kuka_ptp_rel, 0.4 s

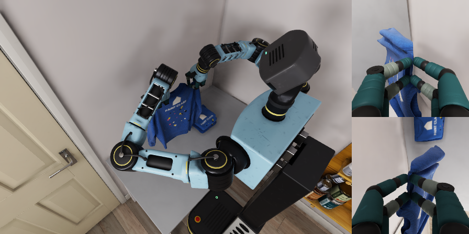R joints 93 35 -75 117 74 -103 -94, 466 -93 522, 42 -6 -91, -90 12 -42, 0, tips 19 -10 129, 19 6 128, -19 7 128, -19 -8 129. L joints 78 38 -60 115 68 -103 -121, 495 115 523, 42 -6 -91, 90 -13 42, 0, tips 19 11 129, 19 -4 126, -19 -7 128, -19 7 128. Torso joints 940. Base. Camera -25 480 1146, 48 -44 -76, -69 -72 -2

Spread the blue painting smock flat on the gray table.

R: PTP_REL {A1 -0.66, A2 -1.43, A3 -1.13, A4 -5.21, A5 -2.03, A6 2.31, A7 -3.99}
L: PTP_REL {A1 -0.10, A2 -0.93, A3 -1.25, A4 -4.43, A5 -1.99, A6 1.87, A7 -2.81}
